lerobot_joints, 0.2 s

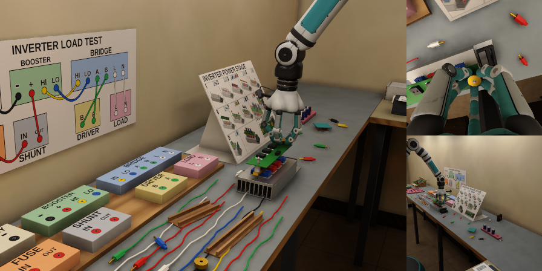R joints 3 35 111 0 33 160, 549 -28 107, 0 0 -100, -96 -29 0, 26, tips 0 -21 145, 19 -6 146, 12 18 146, -12 17 146, -19 -7 146. Torso joints 745. Base. Camera 168 1255 523, 43 -85 -30, -89 -46 5
{"j1.pos": 3.5, "j2.pos": 35.4, "j3.pos": 111.5, "j4.pos": 0.4, "j5.pos": 33.2, "j6.pos": 159.5, "grip.pos": 16, "thumb_x.pos": 0.0, "thumb_y.pos": -20.8, "thumb_z.pos": 145.3, "index_x.pos": 19.2, "index_y.pos": -6.3, "index_z.pos": 145.8, "middle_x.pos": 11.9, "middle_y.pos": 17.6, "middle_z.pos": 145.6, "ring_x.pos": -12.1, "ring_y.pos": 17.0, "ring_z.pos": 146.5, "little_x.pos": -19.0, "little_y.pos": -6.6, "little_z.pos": 146.4, "t1.pos": 744.6, "forward.pos": 0.0, "left.pos": 0.0, "turn_left.pos": 0.0}

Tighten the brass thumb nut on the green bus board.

{"j1.pos": 3.4, "j2.pos": 35.2, "j3.pos": 111.8, "j4.pos": 0.5, "j5.pos": 32.7, "j6.pos": 137.6, "grip.pos": 18, "thumb_x.pos": 0.0, "thumb_y.pos": -22.8, "thumb_z.pos": 145.3, "index_x.pos": 20.0, "index_y.pos": -7.3, "index_z.pos": 146.0, "middle_x.pos": 12.9, "middle_y.pos": 17.6, "middle_z.pos": 145.6, "ring_x.pos": -12.1, "ring_y.pos": 17.7, "ring_z.pos": 146.6, "little_x.pos": -19.5, "little_y.pos": -6.2, "little_z.pos": 146.3, "t1.pos": 744.6, "forward.pos": 0.0, "left.pos": 0.0, "turn_left.pos": 0.0}
